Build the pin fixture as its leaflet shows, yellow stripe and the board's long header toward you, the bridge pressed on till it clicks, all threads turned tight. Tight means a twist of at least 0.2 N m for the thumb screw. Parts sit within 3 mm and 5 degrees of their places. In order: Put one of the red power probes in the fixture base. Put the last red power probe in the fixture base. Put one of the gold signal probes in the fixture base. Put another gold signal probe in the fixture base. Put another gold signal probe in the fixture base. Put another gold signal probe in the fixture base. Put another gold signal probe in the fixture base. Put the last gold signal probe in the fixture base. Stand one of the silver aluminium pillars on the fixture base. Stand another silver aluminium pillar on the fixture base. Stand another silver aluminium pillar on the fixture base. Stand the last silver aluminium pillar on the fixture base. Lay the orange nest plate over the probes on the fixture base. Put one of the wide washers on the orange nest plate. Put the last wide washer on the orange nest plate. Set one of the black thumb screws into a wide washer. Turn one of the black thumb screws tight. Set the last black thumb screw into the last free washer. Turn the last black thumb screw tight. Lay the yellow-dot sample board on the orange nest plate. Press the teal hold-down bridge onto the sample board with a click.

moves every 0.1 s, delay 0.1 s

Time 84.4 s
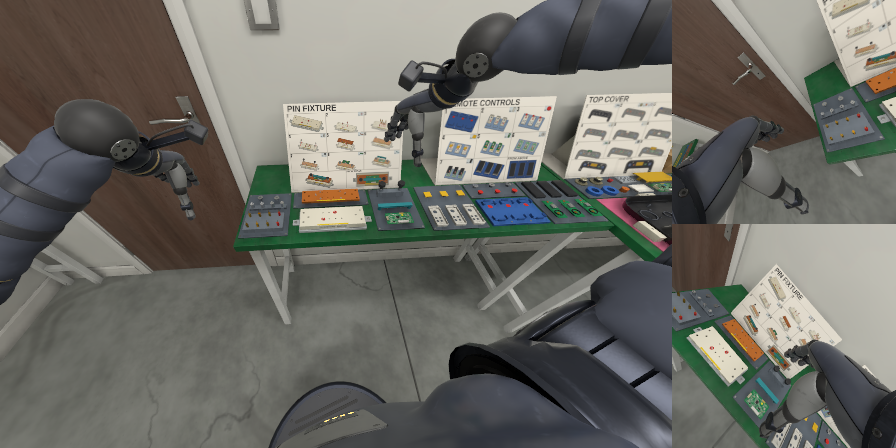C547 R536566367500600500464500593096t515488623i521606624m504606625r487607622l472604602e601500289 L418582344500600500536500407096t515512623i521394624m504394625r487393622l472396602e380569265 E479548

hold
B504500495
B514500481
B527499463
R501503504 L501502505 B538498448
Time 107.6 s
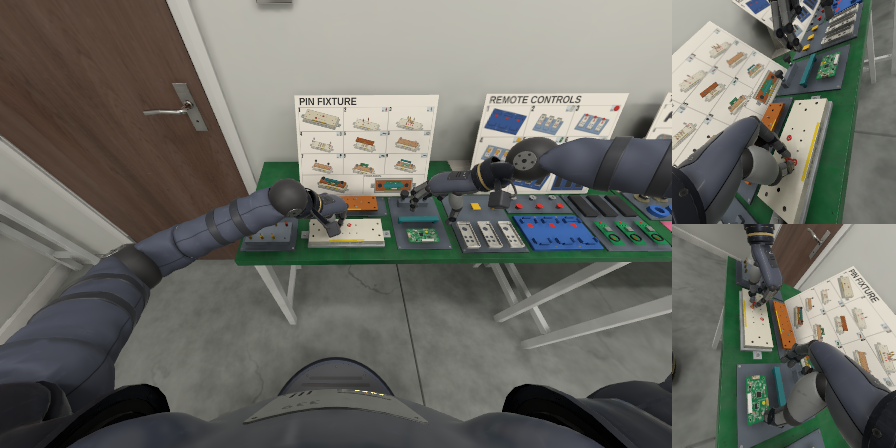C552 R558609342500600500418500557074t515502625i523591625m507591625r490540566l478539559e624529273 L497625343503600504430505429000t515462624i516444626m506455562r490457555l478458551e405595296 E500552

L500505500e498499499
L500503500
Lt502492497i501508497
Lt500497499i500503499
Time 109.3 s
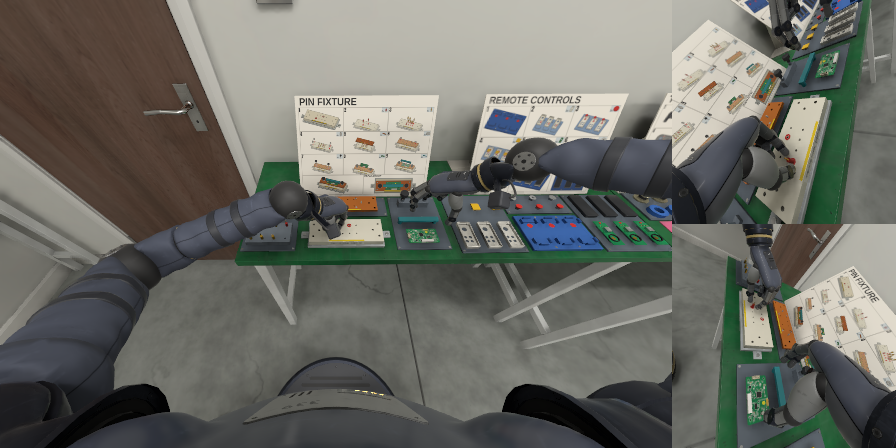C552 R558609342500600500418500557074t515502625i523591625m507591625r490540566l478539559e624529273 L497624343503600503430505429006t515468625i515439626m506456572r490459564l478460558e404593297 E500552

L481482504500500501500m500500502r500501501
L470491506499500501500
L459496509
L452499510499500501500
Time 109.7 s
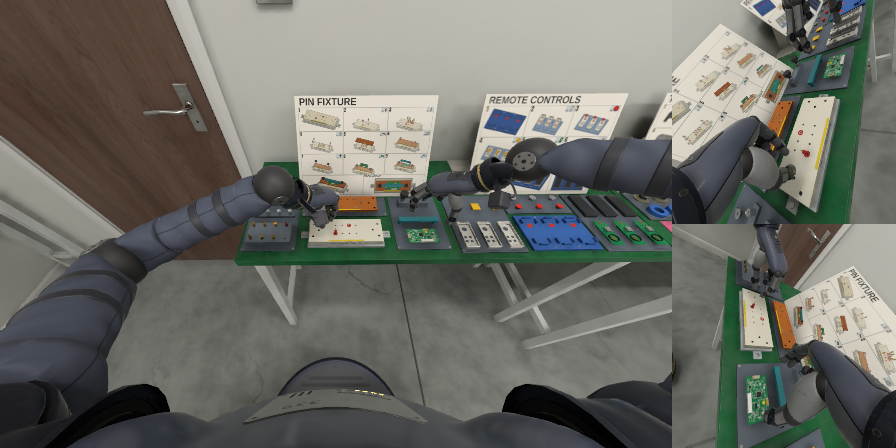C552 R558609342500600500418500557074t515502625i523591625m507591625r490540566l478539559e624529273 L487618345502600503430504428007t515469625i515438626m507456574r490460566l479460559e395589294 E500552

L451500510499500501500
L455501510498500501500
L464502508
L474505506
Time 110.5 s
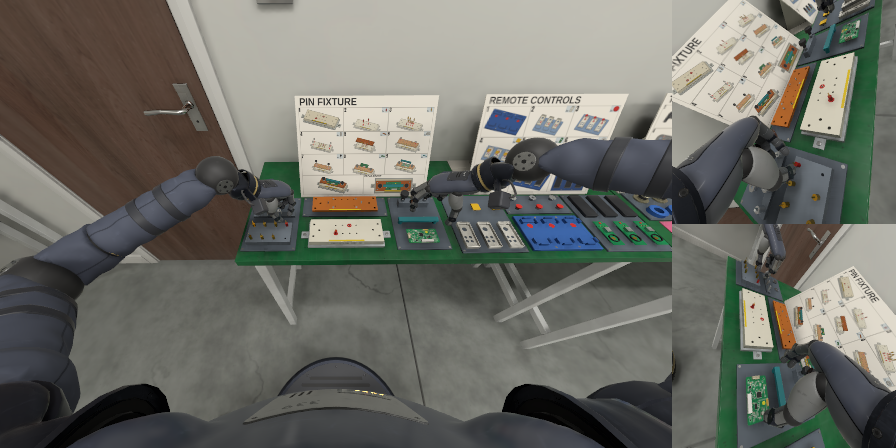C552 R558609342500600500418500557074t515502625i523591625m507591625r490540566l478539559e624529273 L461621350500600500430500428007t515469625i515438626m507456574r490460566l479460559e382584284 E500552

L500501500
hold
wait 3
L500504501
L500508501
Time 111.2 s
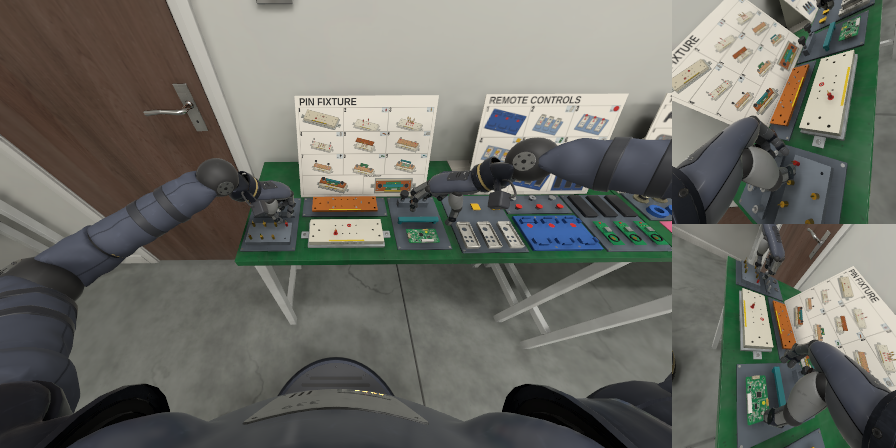C552 R558609342500600500418500557074t515502625i523591625m507591625r490540566l478539559e624529273 L461622350500600500430500428007t515469625i515438626m507456574r490460566l479460559e382585284 E500552

L500511500
L500512500
L500512500
L500509500
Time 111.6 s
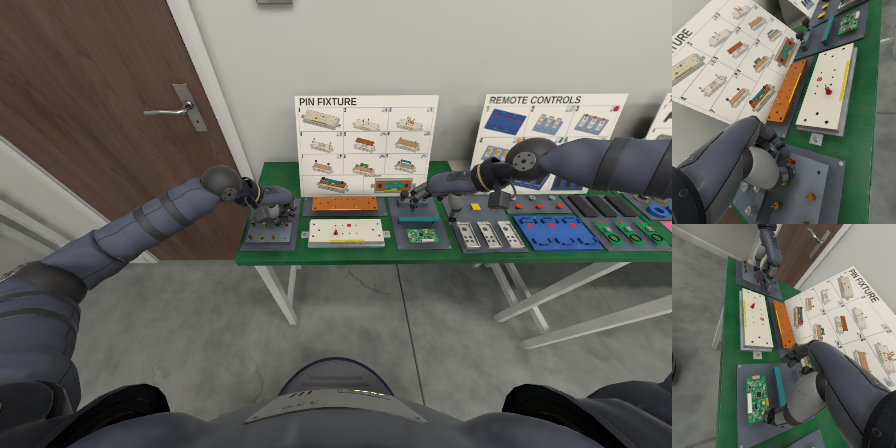C552 R558609342500600500418500557074t515502625i523591625m507591625r490540566l478539559e624529273 L462627351500600500430500428007t515469625i515438626m507456574r490460566l479460559e383586283 E500552

L500505500
hold
hold
Lt500495500i500506500
Lt501494500i501507500
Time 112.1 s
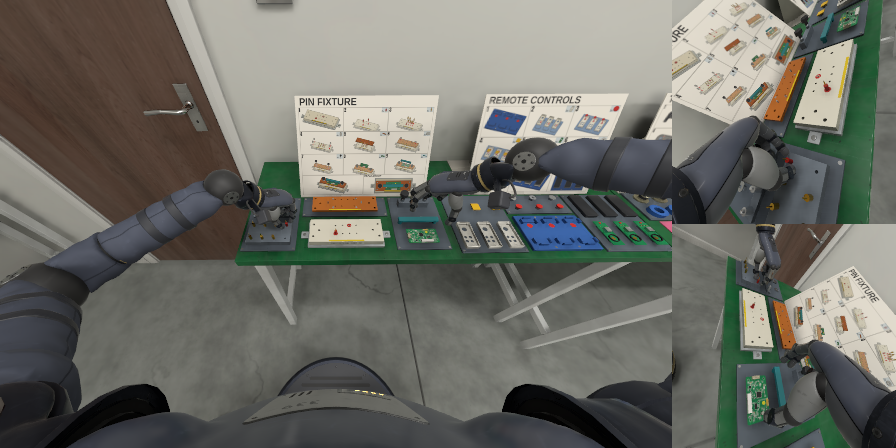C552 R558609342500600500418500557074t515502625i523591625m507591625r490540566l478539559e624529273 L462628351500600500430500428006t515468625i515439626m507456574r490460566l479460559e383587283 E500552

Lt500494500i501507500
Lt500495500i501507499
Lt500498499i501504499
Lt501493497i501508497m500500499r500499499l500500499
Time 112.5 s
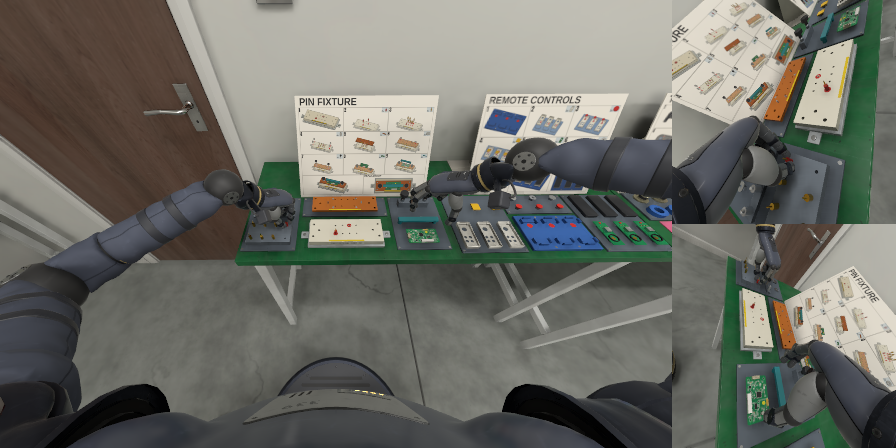C552 R558609342500600500418500557074t515502625i523591625m507591625r490540566l478539559e624529273 L462628351500600500430500428000t515464625i516444626m507456574r490460566l479460559e383587283 E500552

Lt501489496i502511496m500500497r500500497l500500497
hold
Lm500500497r500500497
Lm500500497r500500497l501499498
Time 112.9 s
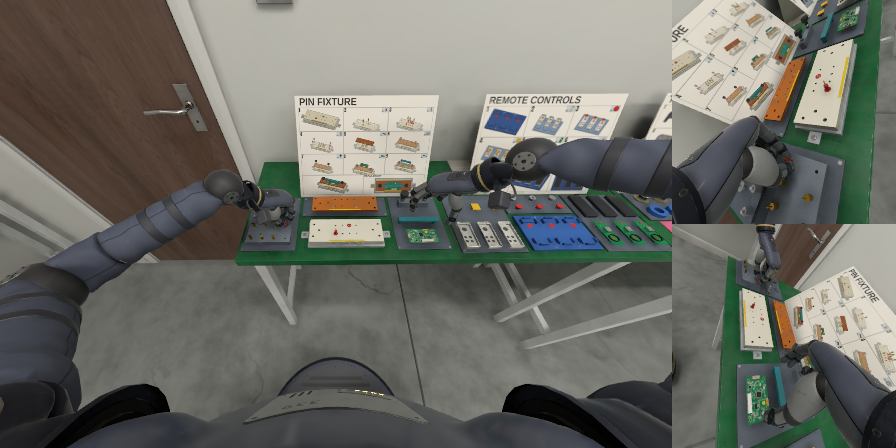C552 R558609342500600500418500557074t515502625i523591625m507591625r490540566l478539559e624529273 L462628351500600500430500428000t515463624i517445626m507456571r490460563l479460556e383587283 E500552

Lm500500497l501499498
Lt502490497m500500497r500500497l500499498
hold
Lm500500497r500499497l500500498
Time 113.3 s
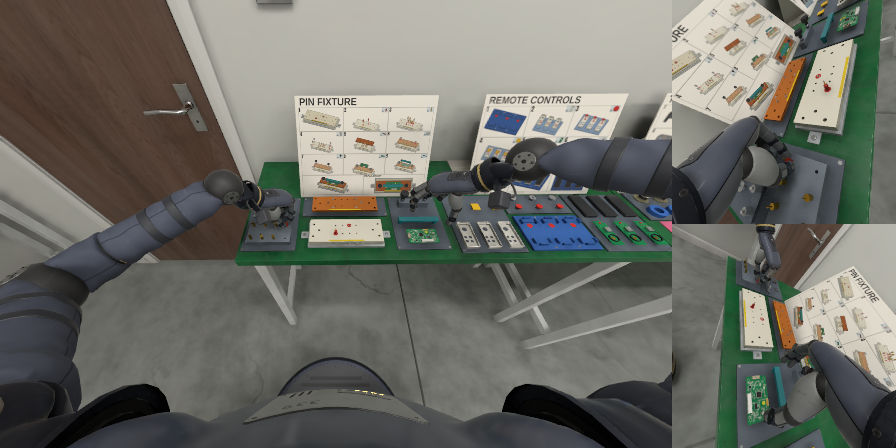C552 R558609342500600500418500557074t515502625i523591625m507591625r490540566l478539559e624529273 L462628351500600500430500428000t515463624i517445626m507456567r490460559l479459554e383587283 E500552

L499495500
L500490500m500500497r500499498l500499498
L500481499e498490505
L502475499
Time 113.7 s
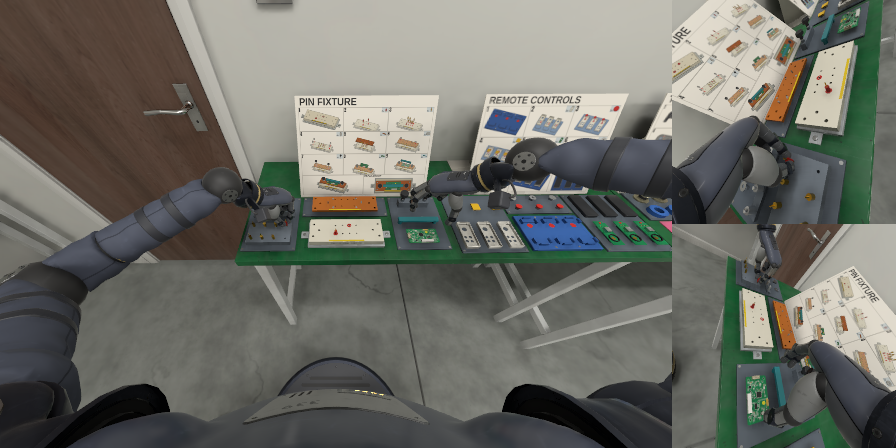C552 R558609342500600500418500557074t515502625i523591625m507591625r490540566l478539559e624529273 L461625351500600500430500428000t515463624i517445626m507456564r490459557l478459552e382585284 E500552

L510475500m500499499r499499499l500500499
L520480500
L532488500
L541496500
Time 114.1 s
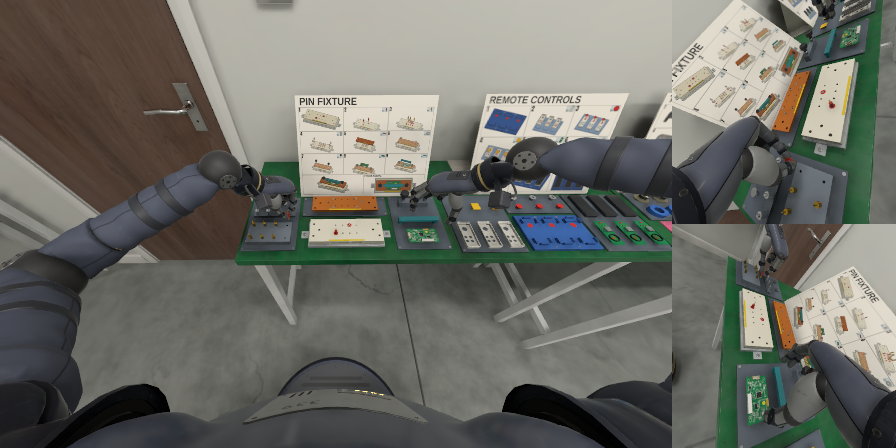C552 R558608342500600500418500557074t515502625i523591625m507591625r490540566l478539559e624529273 L467615351500600500430500428000t515463624i517445626m507455563r490458556l478458551e387583290 E500552

L548499500
L551500500
L551500500
L549500499
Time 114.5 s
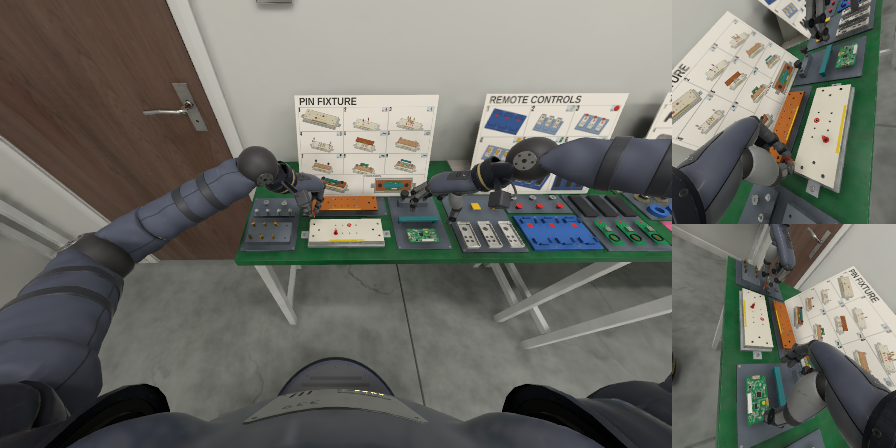C552 R558609342500600500418500557074t515502625i523591625m507591625r490540566l478539559e624529273 L488615350500600500430500429000t515463624i517445626m507455563r490458556l478458551e403587300 E500552

L544501499e535501517
L535503499
L523509500
L513515500
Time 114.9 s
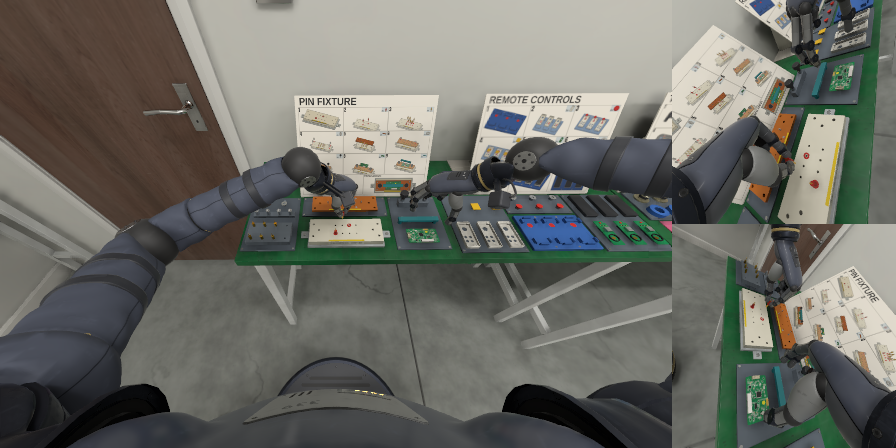C552 R558609342500600500418500557074t515502625i523591625m507591625r490540566l478539559e623529273 L505616350500600500430500429000t515463624i517445626m507455563r490458556l478458551e416588306 E500552

L505514500
L501509500
L499505500
L499503499
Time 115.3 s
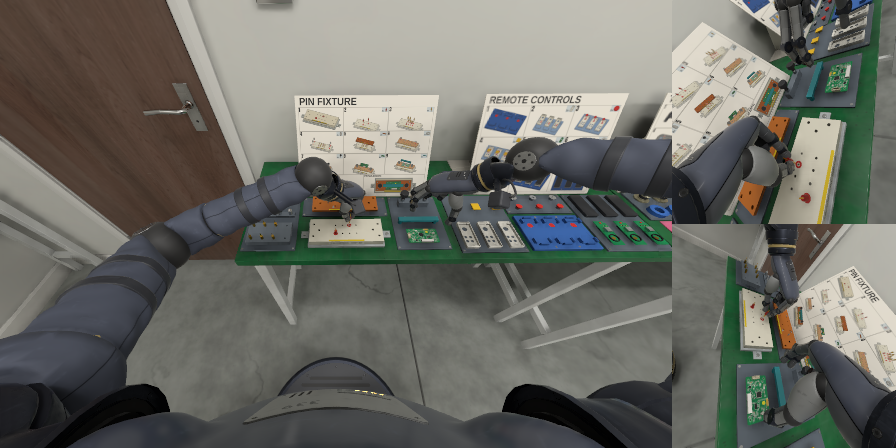C552 R558609342500600500418500557074t515502625i523591625m507591625r490540566l478539559e624529273 L508621350500600500430500428000t515463624i517445626m507455563r490458556l478458551e417590305 E500552

hold
L500501500
hold
L500500500
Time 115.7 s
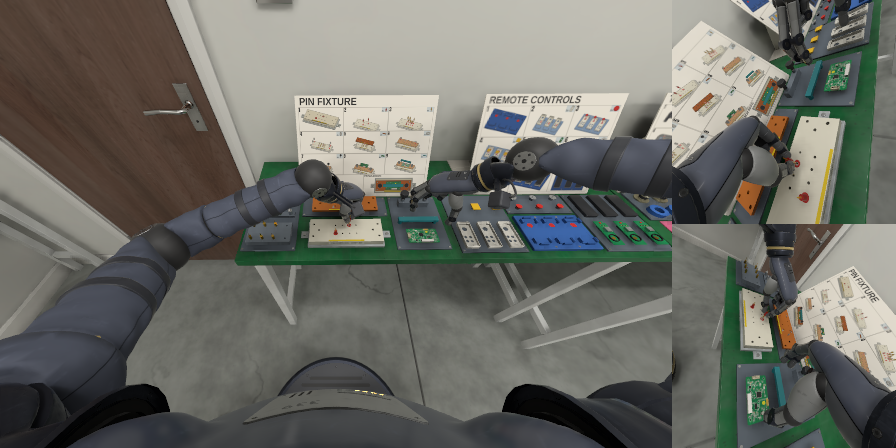C552 R558609342500600500418500557074t515502625i523591625m507591625r490540566l478539559e624529273 L507622350500600500430500428000t515463624i517445626m507455563r490458556l478458551e417590305 E500552

Lt503490497r500499499
hold
hold
L500502499502500498500
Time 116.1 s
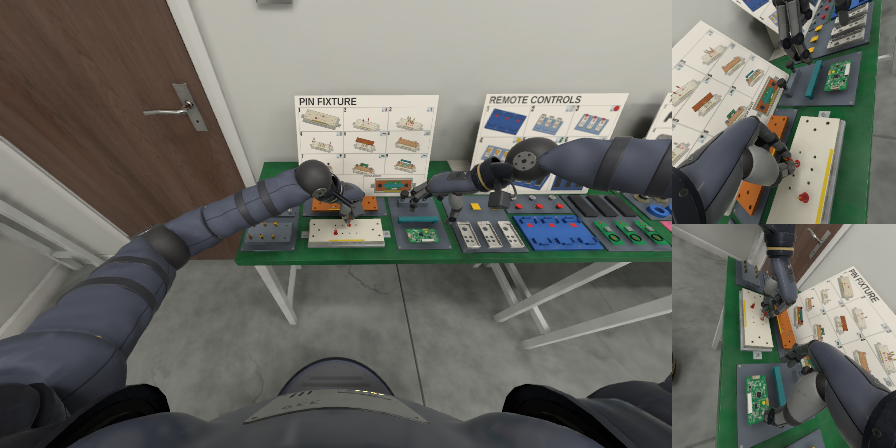C552 R558609342500600500418500557074t515502625i523591625m507591625r490540566l478539559e624529273 L507622350500600500430500428000t516463624i517445626m507455563r490457556l478458551e417590305 E500552

L499503499505500497500
L499504499
L500504499501500499500
L501504499
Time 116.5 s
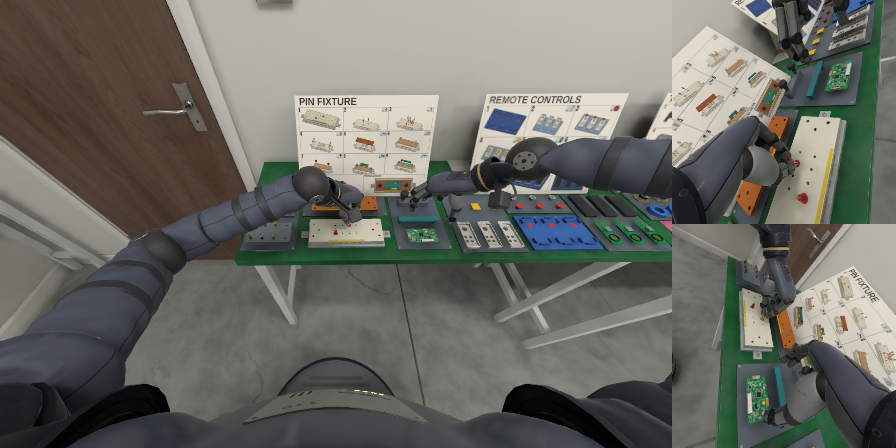C552 R558609342500600500418500557074t515502625i523591625m507591625r490540566l478539559e624529273 L507623350503600505430505429000t516463624i517445626m507455563r490457556l478458551e415592303 E500552

L500503500
L500502500
hold
L500500500
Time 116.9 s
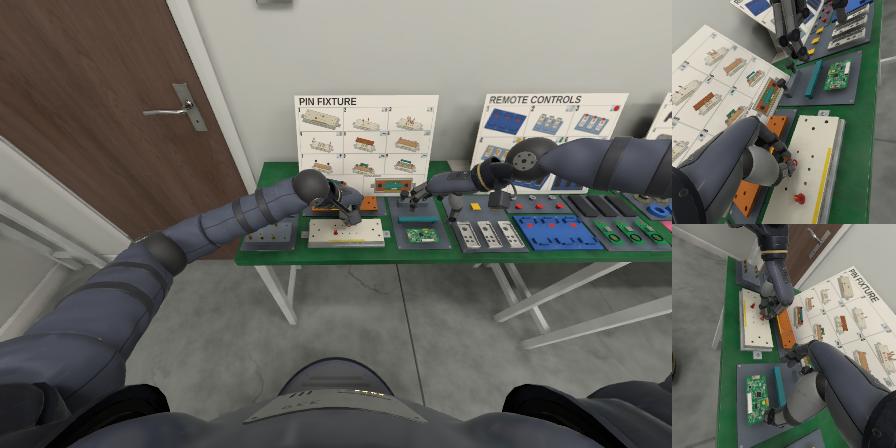C552 R558609342500600500418500557074t515502625i523591625m507591625r490540566l478539559e624529273 L508625350503600504430505428000t516463624i517445626m507455563r490457556l478458551e415593303 E500552

hold
L500500500
L500502500
L500504500
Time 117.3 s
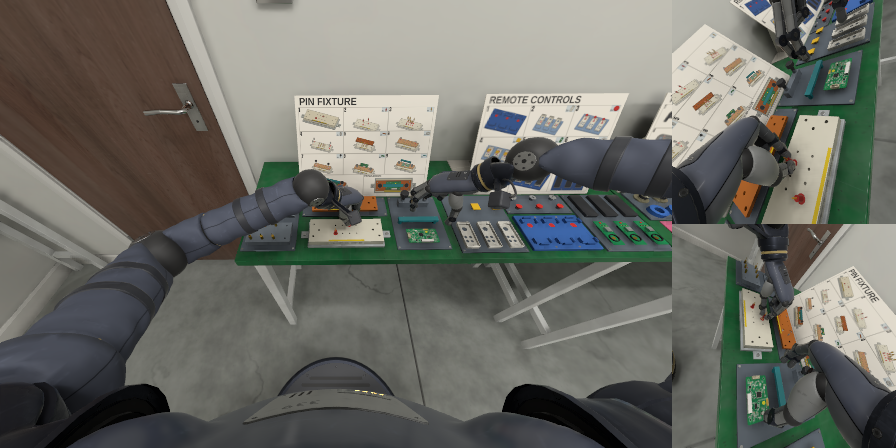C552 R558609342500600500418500557074t515502625i523591625m507591625r490540566l478539559e624529273 L508625350503600504430505428000t516463624i517445626m507455563r490457556l478458551e415593302 E500552

L500506500
L500506499
hold
Lt501492497i501508497
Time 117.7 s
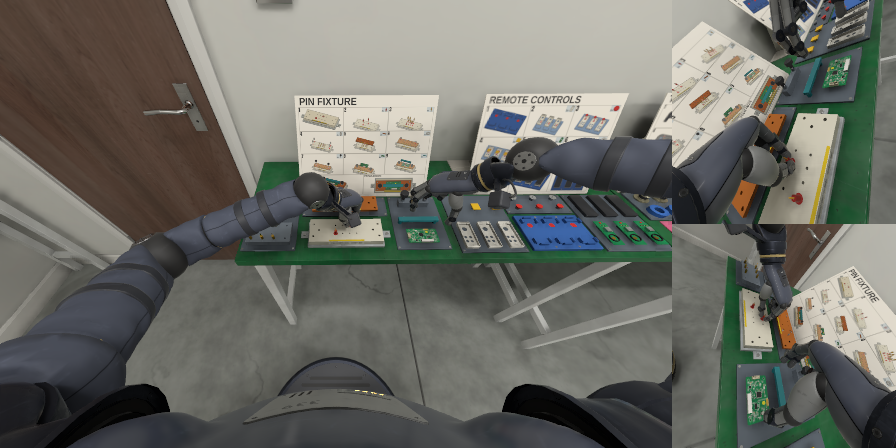C552 R558609342500600500418500557074t515502625i523591625m507591625r490540566l478539559e624529273 L507627350503600504430505428000t516463624i517445626m507455563r490457556l478458551e415594302 E500552

Lt500497499i500503499
Lt500501500i500499500
Lt500502500i500498500
Lt500503500i500497500
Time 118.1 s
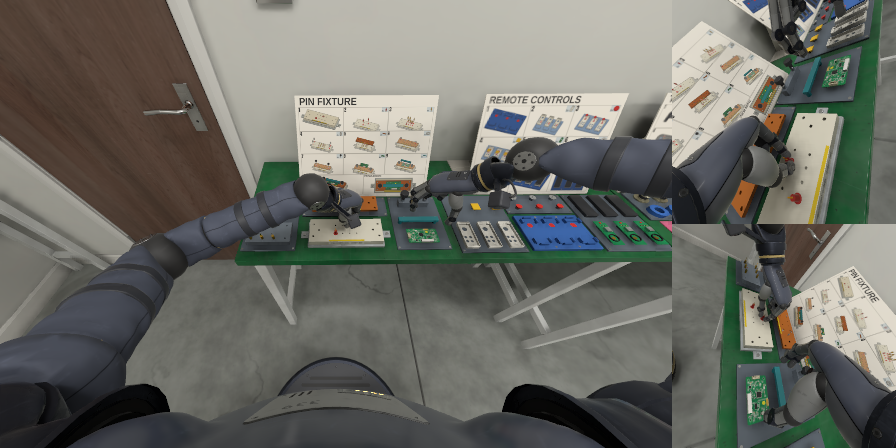C552 R558609342500600500418500557074t515502625i523591625m507591625r490540566l478539559e624529273 L507627350503600504430505428000t516464624i516444626m507455563r490457556l478458551e415594302 E500552

Lt501504500i500496500
Lt500503500i499495500m500502503r500500503l501501504
Lt499501500i499497500m500503505r500501503l500501503
Lm500501507r500502507l501502506
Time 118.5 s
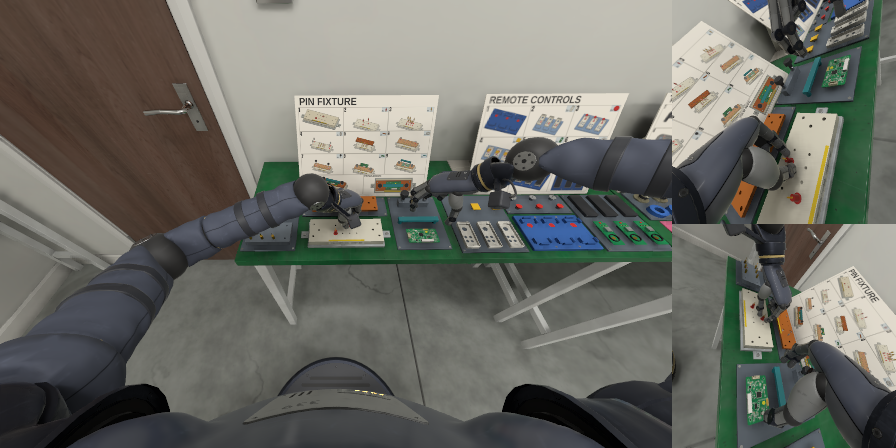C552 R558609342500600500418500557074t515502625i523591625m507591625r490540566l478539559e624529273 L507627350503600504430505428005t516468624i516439626m507456565r490458557l478459553e415594302 E500552

Lr500501503l500500503
Lm500500504r500500502l500500503
L500496500m500500502r500500502l500500502
L499490500m500500502
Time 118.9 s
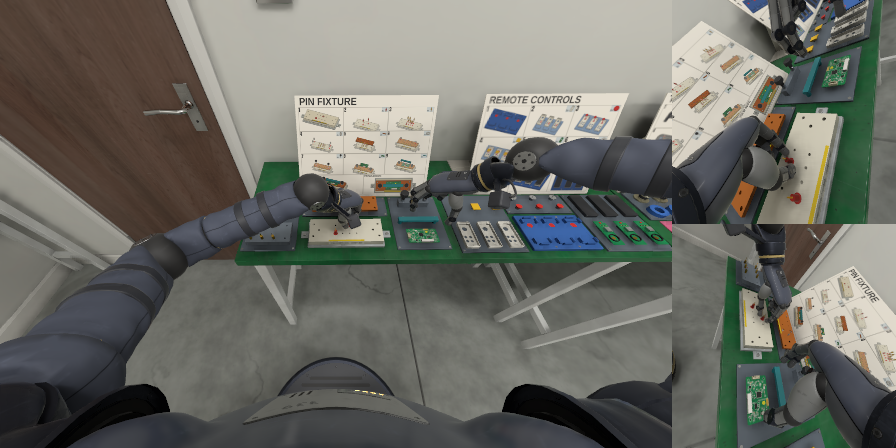C552 R558609342500600500418500557074t515502625i523591625m507591625r490540566l478539559e624529273 L507627350503600504430505428005t515468624i516439626m507457572r490459562l478460557e415594302 E500552

L498482500m499500502r500500502
L494478499m499500502r500500502l501500501
L484481497m500499502r500500502
L473489495t500501500i500499499m500499501
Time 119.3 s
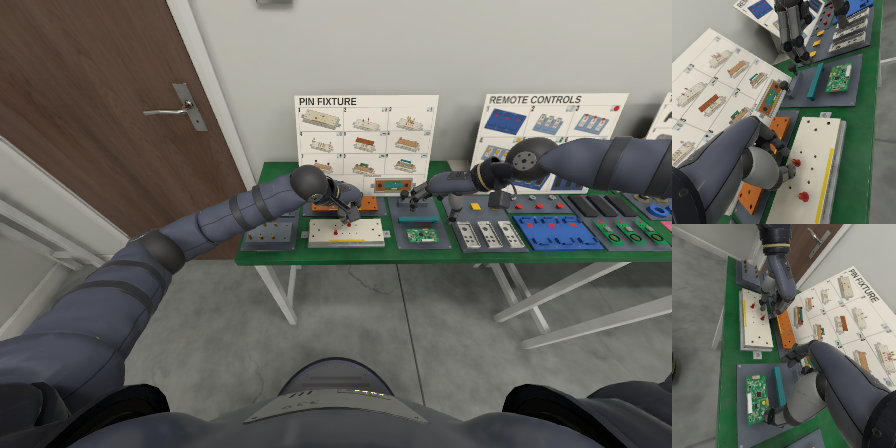C552 R558609342500600500418500557074t515502625i523591625m507591625r490540566l478539559e624529273 L506619350503600505430506429005t515468624i516439626m506457574r490459565l479460559e412590303 E500552

L462495492499500501500r500501501l500501501e466492487
L455499490
L451500490498500501500
L449501489
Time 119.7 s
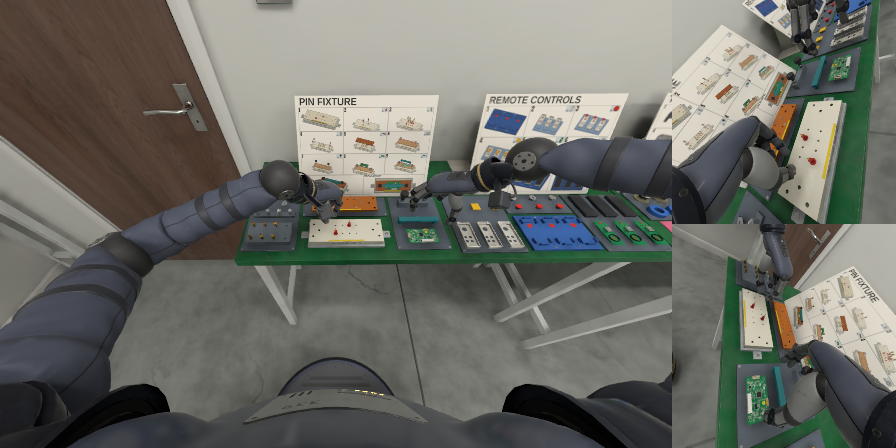C552 R558609342500600500418500557074t515502625i523591625m507591625r490540566l478539559e624529273 L489618346502600504430504428007t515469624i516438625m506456574r490460566l478461560e396588295 E500552

L449500490
L450500489499500501500
L454499490498500501500
L460500492
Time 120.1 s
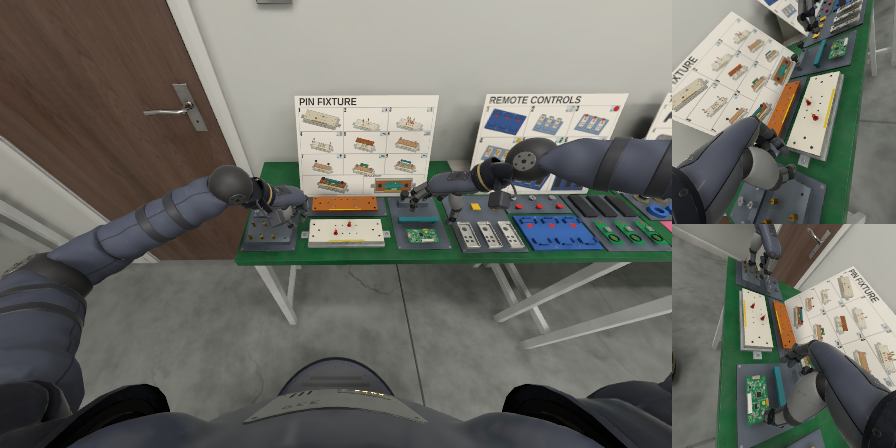C552 R558609342500600500418500557074t515502625i523591625m507591625r490540566l478539559e624529273 L467618341501600502430502428007t515469624i516438625m506456574r490460566l478461560e380583281 E500552

L469503494
L478506495499500501500
L487507497
L494507499
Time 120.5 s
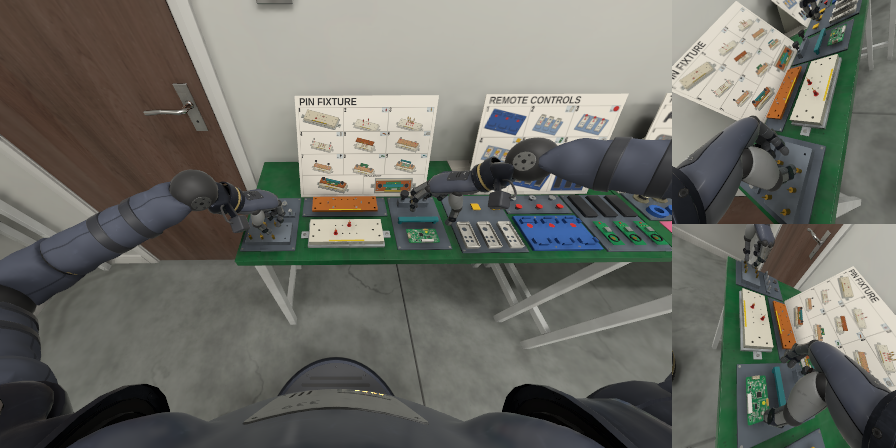C552 R558609342500600500418500557074t515502625i523591625m507591625r490540566l478539559e624529273 L455619339500600501430501428007t515469624i516438625m506456574r490460566l478461560e373579274 E500552

L498506500
hold
L500501500
hold
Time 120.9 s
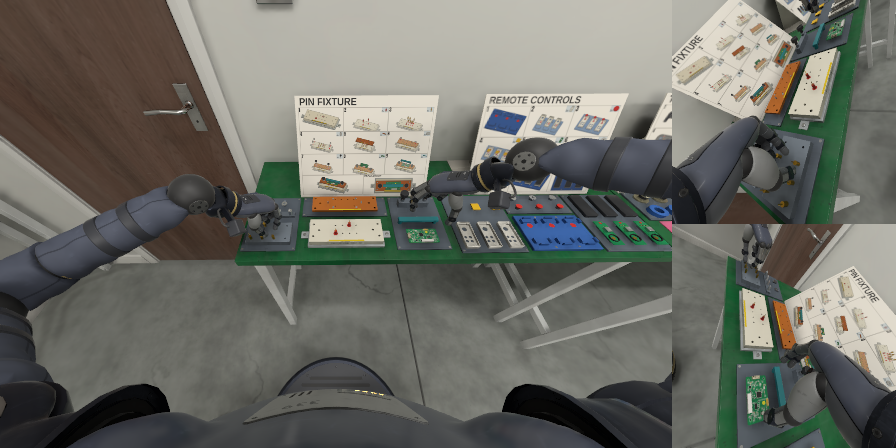C552 R558609342500600500418500557074t515502625i523591625m507591625r490540566l478539559e624529273 L454621339500600501430500428007t515469624i516438625m506456574r490460566l478461560e373580273 E500552

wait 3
L500503501
L500507501
L500511501
L500513500499500500500
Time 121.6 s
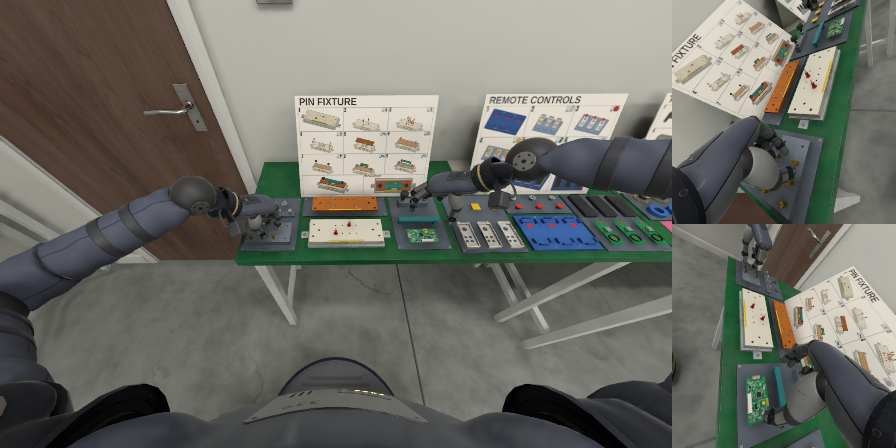C552 R558609342500600500418500557074t515502625i523591625m507591625r490540566l478539559e624529273 L454623339500600501430501428007t515469624i516438625m506456574r490460566l478461560e373581273 E500552

L500512500
L500509500
L500505500
hold
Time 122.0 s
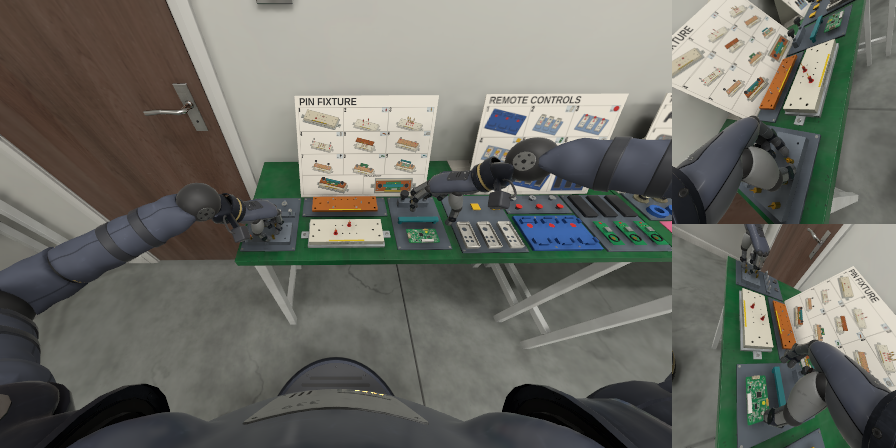C552 R558609342500600500418500557074t515502625i523591625m507591625r490540566l478539559e624529273 L453628339500600500430500428007t515469624i516438625m506456574r490460566l478461560e374582273 E500552

hold
Lt500496500i500502501
Lt500495500i500503501
Lt500495500i500504500
Lt500495500i501506500
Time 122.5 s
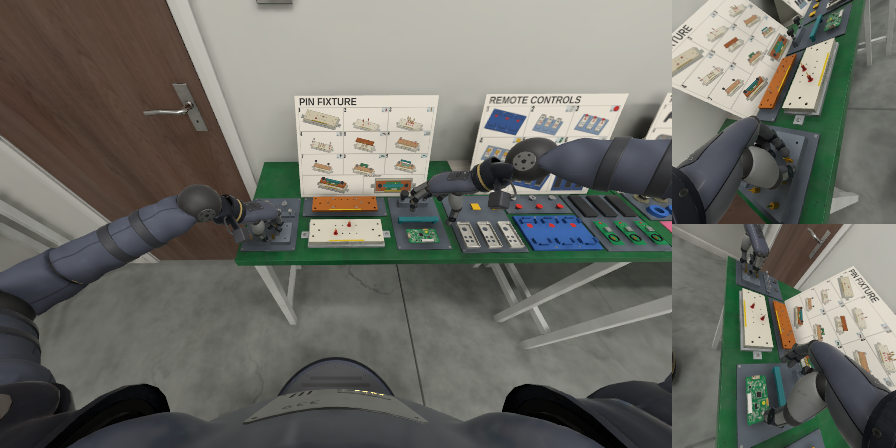C552 R558609342500600500418500557074t515502625i523591625m507591625r490540566l478539559e624529273 L453628339500600500430500428002t515465624i516440626m506456574r490460566l478461560e374582273 E500552

Lt500496500i501506500
Li500504500
Lt500496498i500505498m500500499l501500499
Lt501491497i501508496m500500497r500500498l501499498
